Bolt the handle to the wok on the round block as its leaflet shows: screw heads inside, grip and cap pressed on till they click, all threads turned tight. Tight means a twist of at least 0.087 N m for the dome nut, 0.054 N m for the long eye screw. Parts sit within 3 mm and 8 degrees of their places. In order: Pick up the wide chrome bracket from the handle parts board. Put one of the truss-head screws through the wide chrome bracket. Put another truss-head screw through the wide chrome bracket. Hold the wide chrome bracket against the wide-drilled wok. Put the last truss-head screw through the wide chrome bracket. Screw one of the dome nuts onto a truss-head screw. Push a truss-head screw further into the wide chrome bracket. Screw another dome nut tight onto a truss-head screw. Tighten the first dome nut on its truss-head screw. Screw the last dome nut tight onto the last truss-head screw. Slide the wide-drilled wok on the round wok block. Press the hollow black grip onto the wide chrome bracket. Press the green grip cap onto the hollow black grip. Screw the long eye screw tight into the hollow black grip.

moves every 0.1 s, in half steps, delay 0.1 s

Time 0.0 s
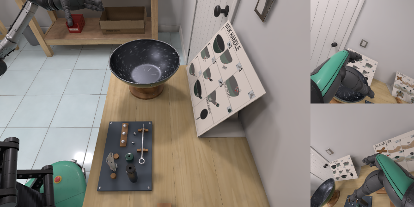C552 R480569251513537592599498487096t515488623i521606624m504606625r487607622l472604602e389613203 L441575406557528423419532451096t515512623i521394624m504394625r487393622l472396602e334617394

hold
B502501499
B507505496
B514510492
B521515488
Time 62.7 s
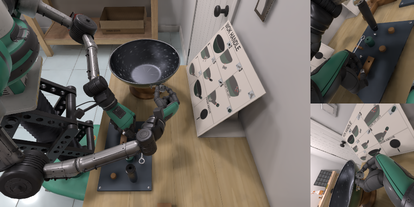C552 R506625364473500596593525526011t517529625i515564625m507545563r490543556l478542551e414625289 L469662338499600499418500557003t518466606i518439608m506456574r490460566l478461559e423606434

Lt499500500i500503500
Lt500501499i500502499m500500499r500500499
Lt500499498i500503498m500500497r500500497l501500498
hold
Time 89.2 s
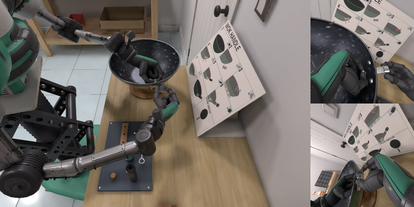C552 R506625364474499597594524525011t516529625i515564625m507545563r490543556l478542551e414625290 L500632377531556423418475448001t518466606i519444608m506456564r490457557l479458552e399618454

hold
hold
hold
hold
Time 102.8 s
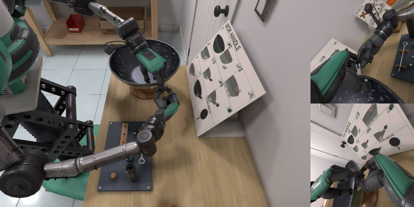C552 R506625364474495596592528527011t515529624i515564625m507545563r490543556l478542551e414625290 L500625367516597484431523569036t514489624i515420625m506456567r490458559l478459554e424588459

Lt501482498i501515498m500499498r500499498l500499498
Lt502481498i502516498m500500498
Lt502480498i502516498m500500498r499499498
Lm500500498
Ll500500499
Lt502480497r500500499
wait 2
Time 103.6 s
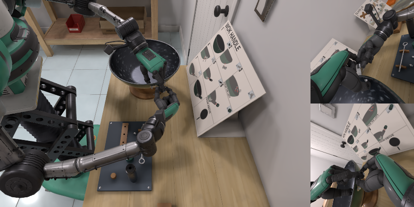C552 R506625364474495596592528527011t515529624i515564625m507545563r490543556l478542551e414625290 L500625367517597484431523569036t514489625i515421625m506455563r490457556l478459551e424588460

hold
hold
hold
hold
hold
hold
hold
hold
hold
hold
hold
hold
hold
hold
hold
hold
hold
Lt501481498
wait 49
Rt504525491i504474490
Rt501506499i501494499
Rt500499500i500501500
Rt500499500i500501500
Rt500498500i500501500 Lt502480497
Rt500498500i500501500 L501500497501500502500t502478497i502514498
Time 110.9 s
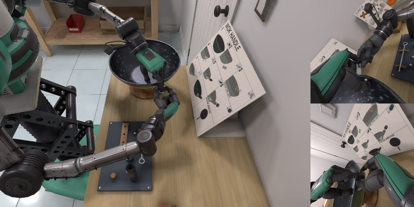C552 R506624364474495596592528527014t515527625i515567626m507545563r490543556l478542551e414625290 L500625367517597484431523569033t514488625i515425625m506455563r490457556l478459551e424588460

Rt501493499i501506499m500500502r500499502l500499501
Rt501491500i501511499m500500504r501497503l500500503 Lt501479497
Ri500508500m500500506r500498506l501498504 Li501514498
Rt500497500i500503500m500500506r500499504l501498506 Lt502480497
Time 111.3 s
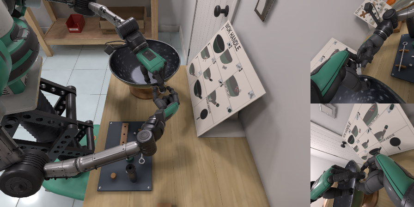C552 R506624364473495596592528527025t515520624i515575625m507545566r490541558l478541553e414625290 L500625367516597484431522568033t514487625i516424625m506455563r490457556l478459551e424588459

Rm499500506
Ri500499500m499499505r500501504l500499504
hold
Rr500500502
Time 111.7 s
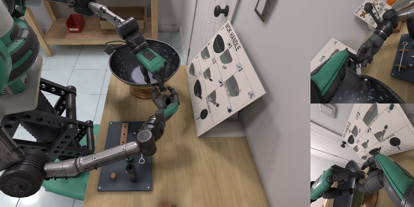C552 R506624364473495596592528527027t515518624i515576625m506544573r490541563l478539559e414625290 L500625367516597484431522568033t514487625i515425625m506455563r490457556l478459551e424588459

Rr500500502
hold
Rr500500501
Rt500501500i500499500
R503494492t500502500i500497500
R507488483t501510499i501490499m500500499r500500499l501500499
R512480470t500502500i500497500m500500501r500499500l501500500
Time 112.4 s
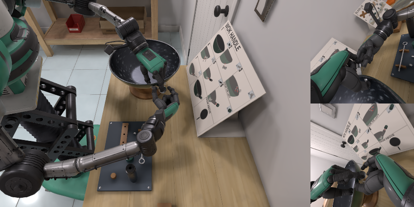C552 R506624364474495596592528527026t515519624i515575626m506544574r490541566l478539559e414625290 L500625367516597484431522568033t514487625i515425625m506455563r490457556l478459551e424588459

R514474460t500507499i500493499m501500500
R511476457497496493500t499497500i499503500m500500501
R503482461490488485500 Lt501479497
R492492470487482477500t499496501
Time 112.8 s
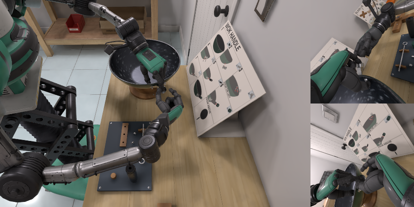C552 R508619355472498596593525528018t515524624i515570625m506543574r490540566l479539559e417622286 L500625367516597484431522569033t514487625i515425625m506455563r490457556l478459551e424588459

R486500480485480474500
R481504487483478473500
R478506491483478473500
R477506489483478473500
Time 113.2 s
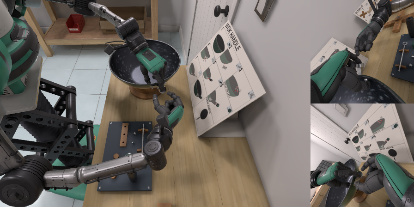C552 R505620352461512591592514538022t515521625i515572625m506543574r490540566l479539559e420621284 L500625367516597484431522568033t514487625i515425625m506455563r490457556l478459551e424588459

R477506489484478472500
R480506490483478470500
R478506491482478471500
R478506491483478473500
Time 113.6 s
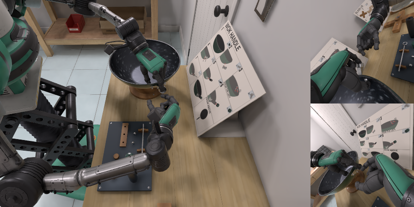C552 R500622349452532582586501551022t515521625i515572625m506543574r490540566l479539559e422618281 L500625367516597484431522568033t514487625i515425625m506455563r490457556l478459551e424588459

R478506491483480473500
R476506492484480472500
R475508490483478473500
R478508491483478473500
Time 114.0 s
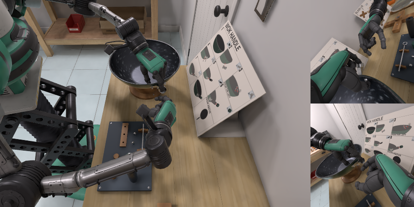C552 R496624347449551569577492563022t515521625i515572625m506543574r490540566l479539559e422616278 L500625367516597484431522568033t514487625i515425625m506455563r490457556l478459551e424588459

R480510492483478473500
R480514494484478472500
R480516494484478472500
R481516493483478473500
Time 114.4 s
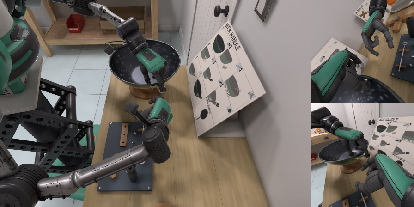C552 R491627345451569554564486576022t515521625i515572625m506543574r490540566l479539559e423614276 L500625367516597484431522568033t514487625i515425625m506455563r490457556l478459551e424588459

R482518495483480473500
R482518495483480473500
R482520495484478472500
R482520495484478472500
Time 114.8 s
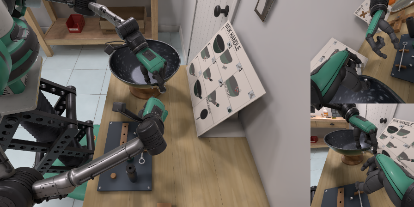C552 R487631343459583537549485586022t515521625i515572625m506543574r490540566l479539559e422612273 L500625367516597484431522568033t514487625i515425625m506455563r490457556l478459551e424588459

R482520495483480473500
R481520493482480471500
R480520494482478471500
R480520494484478472500
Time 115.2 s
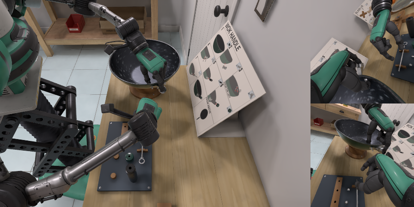C552 R484636341473594521532488594022t515521625i515572625m506543574r490540566l479539559e420610270 L500625367516597484431522568033t514487625i515425625m506455563r490457556l478459551e424588459

R480520496484478472500
R482524495483480473500
R481526493483480473500
R484536494488484479500
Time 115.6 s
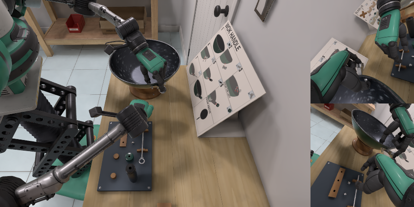C552 R480642340493600504513497599022t515521625i515572625m506543574r490540566l479539559e416608266 L500625367516597484431522568033t514487625i515425625m506455563r490457556l478459551e424588459

R490546498493492490500
R497538499498498496500
R502518499
R500504500
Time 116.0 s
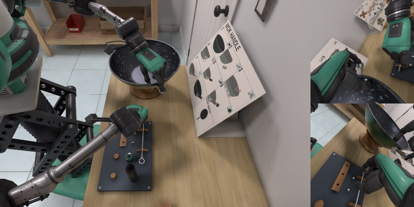C552 R479649339500600500507500600022t515521625i515572625m506543574r490540566l479539559e414609266 L500625367516597484431522568033t514487625i515425625m506455563r490457556l478459551e424588459

Li502513498
hold
hold
hold
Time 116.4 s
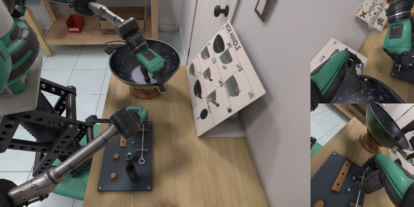C552 R479649339500600500507500600022t515521625i515572625m506543574r490540566l479539559e414609266 L500625367516597484431522568033t514487625i515425625m506455563r490457556l478459551e424588459

hold
hold
hold
hold
hold
hold
hold
hold
hold
hold
hold
hold
hold
hold
hold
Lt502479497
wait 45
R502506499t500505500i500498500
R500512500t500506500i500496500
R500520500
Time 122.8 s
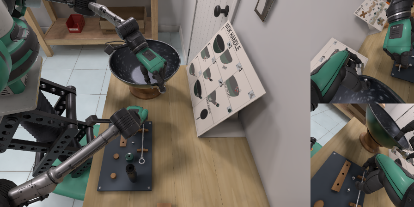C552 R479650339500600500507500600021t515522625i515572625m506543574r490540566l479539559e414609266 L500625367516597484431522568033t514487625i515425625m506455563r490457556l478459551e424588459

R498526501i500496500
R500530500500498500500t500503499i500499500
R500530500t501509498i501492499m500500498r500501499l500501499
R500524500t500501500i500499500m500500501r500501500l500500501
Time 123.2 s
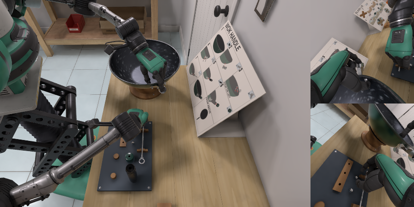C552 R479655339500600500507500600014t515527624i515568625m506543574r490540566l479539559e413610267 L500625367516597484431522568033t514487625i515425625m506455563r490457556l478459551e424588459

R499516503t500505499i500494499m500500499r500500499l500500499
R500508500t499495501i499502501m500500501r500500501l500500501
hold
Rr500500501
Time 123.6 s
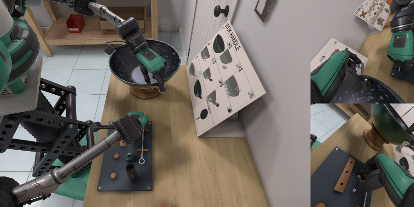C552 R479659340500600500507500600009t515531624i515565625m506543573r490540566l479539559e412611268 L500625367516597484431522568033t514487625i515425625m506455563r490457556l478459551e424588459

R500500500
hold
hold
hold
Lt502479496
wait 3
R500502500
R500504500
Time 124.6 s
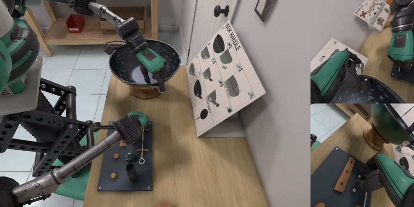C552 R479659340500600500507500600013t514527624i515567626m506543574r490540566l479539560e412611268 L500625367516597484431522568032t514487624i515425625m506455563r490457556l478459551e424588459

R500506500
hold
R499504498
R499504498
